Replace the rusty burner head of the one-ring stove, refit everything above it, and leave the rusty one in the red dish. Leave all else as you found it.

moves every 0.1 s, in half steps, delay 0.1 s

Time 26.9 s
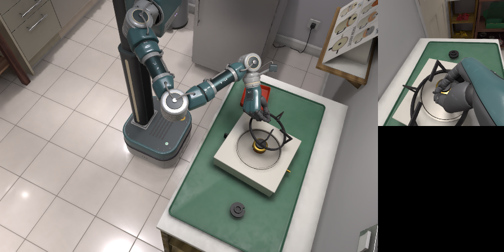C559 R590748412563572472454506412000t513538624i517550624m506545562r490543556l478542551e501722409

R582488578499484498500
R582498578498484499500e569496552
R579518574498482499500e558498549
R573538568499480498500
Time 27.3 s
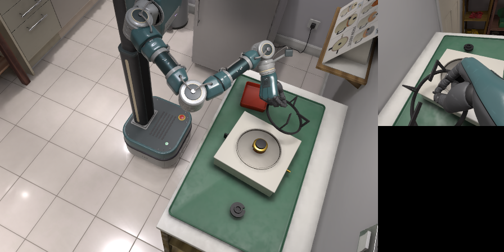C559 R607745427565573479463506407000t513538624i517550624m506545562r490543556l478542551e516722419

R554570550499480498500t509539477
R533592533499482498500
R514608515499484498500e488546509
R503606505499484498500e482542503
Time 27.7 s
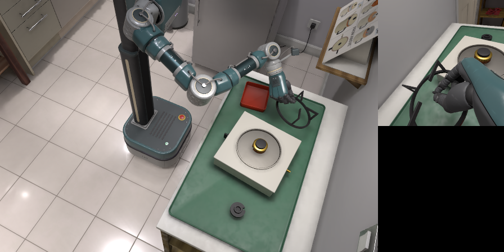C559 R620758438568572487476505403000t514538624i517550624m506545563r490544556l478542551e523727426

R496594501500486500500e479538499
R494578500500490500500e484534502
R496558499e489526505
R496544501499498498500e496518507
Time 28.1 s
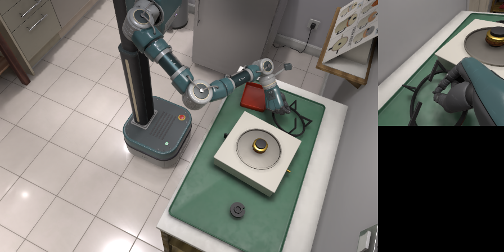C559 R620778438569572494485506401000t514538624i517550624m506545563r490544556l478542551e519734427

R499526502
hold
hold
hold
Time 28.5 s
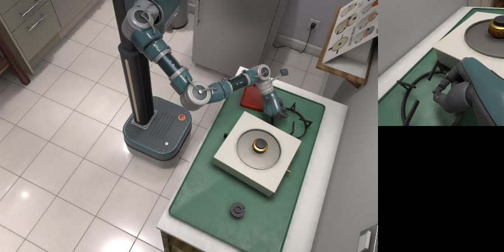C559 R620784438570572494486506401000t515538624i517550624m506545563r490543556l478542551e518737428

hold
R495498503499500498500
R493502504500500492500e489516499
R490506503498500486500t509539477i507468479e481528499
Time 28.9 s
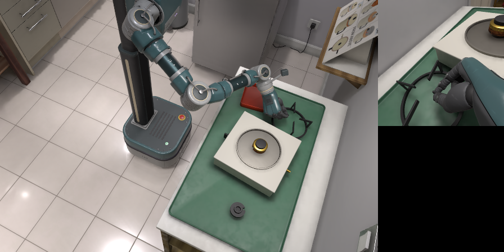C559 R620784438570571494486506401000t515538624i517550624m506545563r490543556l478542551e518737428

R490508501500500484500e475532500
R490506503500500485500e478528502
R492506502499500490500e485524504
R497506503e491520506
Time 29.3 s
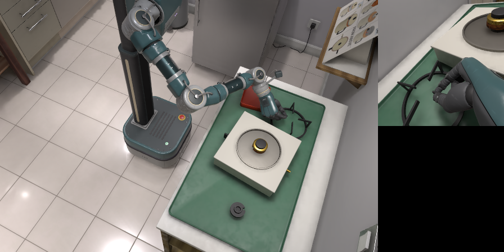C559 R619786438576565494486507401000t515538624i517550624m506545563r490544556l478542551e514742428

R499508502e494518508
R499508502e494518510
R499510502e495518512
R499498502e502500501
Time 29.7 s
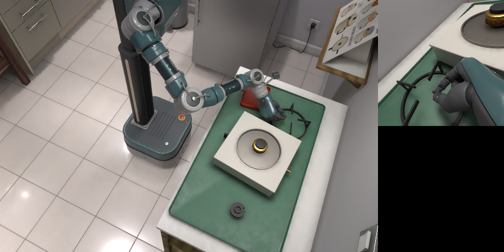C559 R618787438578563494487507401000t515538624i517550624m506545563r490544556l478542551e512746429

hold
hold
hold
hold
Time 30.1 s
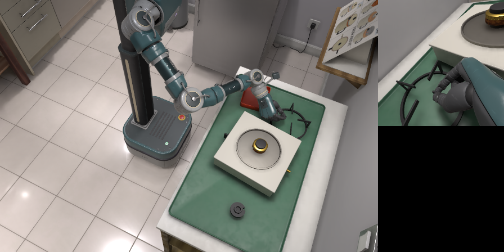C559 R618787438577563494486507401000t515538624i517550624m506545563r490543556l478542551e512746429

hold
R501496502501500510500t508536480i506471482
R502494501504498522500t504518493i503486493
R505492503504498530500t500499500i500501500
R503494503503498528500
R501494504503498518500t500498500i500501500
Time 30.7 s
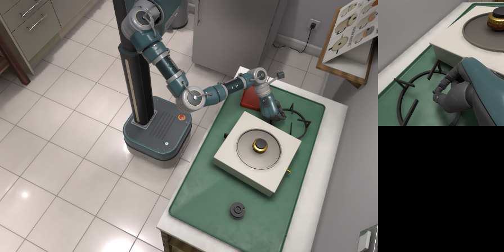C559 R618787438569572496486507401000t515537624i517552624m506545563r490543556l478542551e515744430

R499498502502498508500t501498500i500501500
Rt501497500i500503500
R499500502t500492500i498511500m500499505r500498503l501498502
Rt500492500i499513500m500499504r500499503l500499503
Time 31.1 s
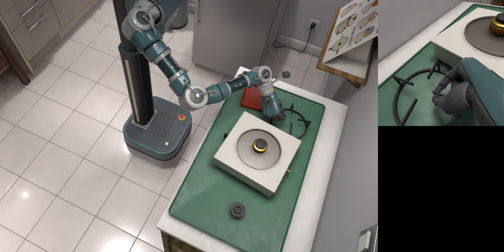C559 R619787438563577498487508401000t515534624i517554625m506545563r490543556l478542551e517743430

Ri499510501m500499507r500498506l501498505
Rt500497500m500500504r500499503l500499503
R500500500m500501504l501498503
Ri500501500m500501503r500500502l501499503
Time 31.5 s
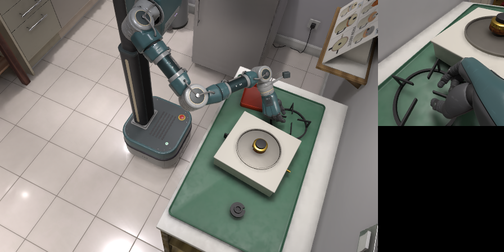C559 R619787438563577498487508401013t515527624i516567626m506543569r490541561l478540556e517743430

Rm500500502r500500503
Rm500500502r500500502
Rm500500502r500500502l500500501
Rl500500501
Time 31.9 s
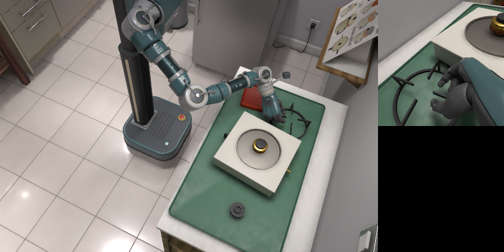C559 R619787438563577498487508401015t515526624i516568626m506544573r490541564l479539559e517743430

R495490503t500494500i500505500m500499501
R486474502t500489500i500511500r500499501
R476454496t500484500i499516500e487482474
R467438484497502497500t500485500i499515500e480476464
R459426469497502495500e469472454
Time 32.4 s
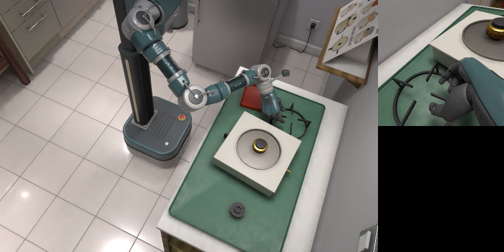C559 R616783438563577498487508401029t515516624i515578626m506543574r490540566l479539559e515741428

R452418457497502495500e460472449
R445418446496504493500e449470445
R436428438496504493500e438472444
R428448430496504493500e423476444
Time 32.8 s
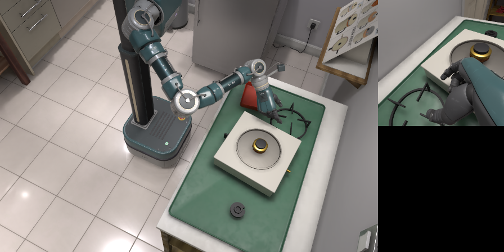C559 R607767429566575494485506401044t515506624i515587626m506543574r490540566l479539559e507736418

R422466423494502493500e409478445
R420484422494502493500e401482452
R419498420494502493500e396482459
R423510425496504493500e399486469
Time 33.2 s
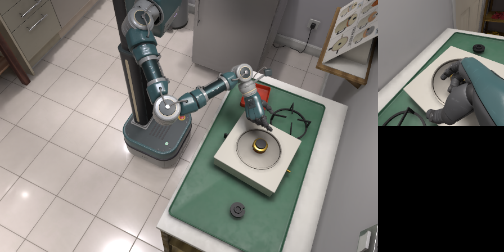C559 R592759414570571491484503401044t515506624i515587626m506543574r490540566l479539559e490731407

R428520430496504493500e405482475
R442526445
R461526461497500497500
R478520481
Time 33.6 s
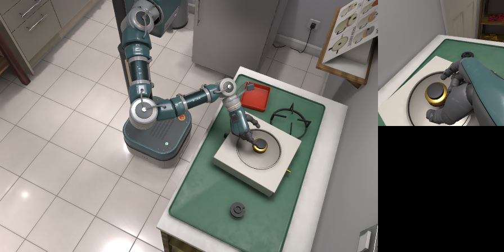C559 R578763399573568488482502402044t515506624i515587626m506543574r490540566l479539559e471728402

hold
hold
R499498502
hold
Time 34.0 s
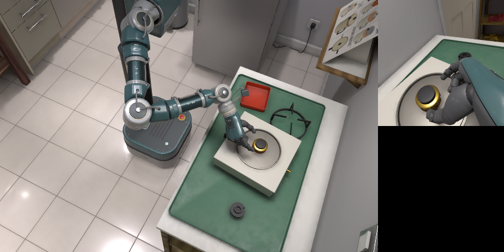C559 R575765396573567487482501402044t515506624i515587626m506543574r490540566l479539559e467727401

R501500502
R510510499
R522520498501502502500
R526524497
R526522497
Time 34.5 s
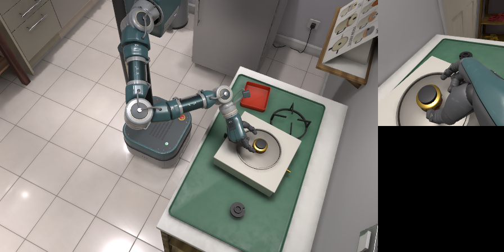C559 R577767396573567487481501402044t515506624i515587626m506543574r490540566l479539559e469729402

R522520498
R518518499t500503500i500499500
R513512501t500509500i500493500
Rt500512500i500489500
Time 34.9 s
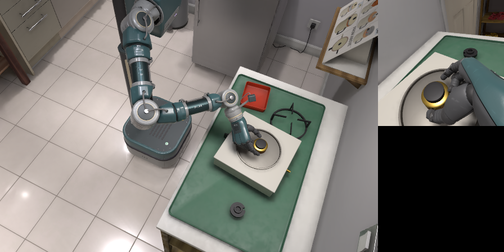C559 R582772395572568487481502402043t515507624i515587626m506543574r490540566l479539559e474732403

Rt500506500i500489500
Rt500499500i501500500
Rt500506499i501494499m500500499r500500499l500501499
Rt501515498i502488498m500500497r500500497l501500498
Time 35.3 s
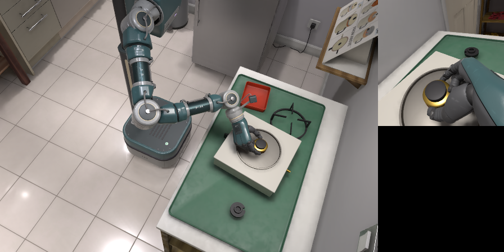C559 R583773394573568487481502402036t515510625i515580626m506543574r490540566l479539559e474732404

Rt501520497i502483497l501500497
Rm500500497r500500497l501500497
Rt501522497i501481497m500500497r500500497
R499496502m500500497r500500497l500500498
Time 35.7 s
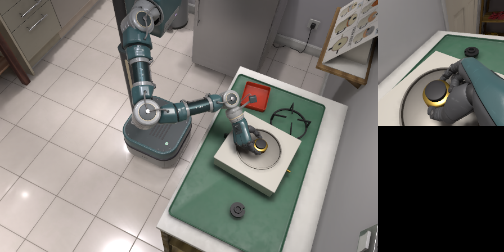C559 R583773395572568487481502402033t515512624i516579625m506543570r490540562l479539556e474732404

Rm500500497r500500497l500500498
Rt501521497m500500497r500500497l500501498
hold
Rm500500497r500501498l500501498
hold
R499488502
